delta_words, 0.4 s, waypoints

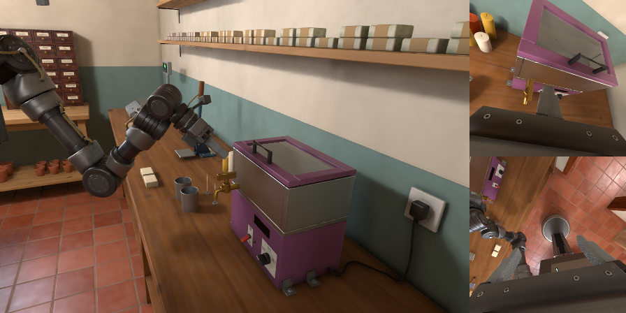R -351 -59 517, 0 100 0, -35 0 -94, 110. L -24 294 781, 73 69 5, 32 -28 -91, 0. Camera 592, 1 36 93, 100 -3 0

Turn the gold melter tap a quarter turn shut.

R right 1 L left 6 down 65 near 21 tipaway 3 tipleft 2
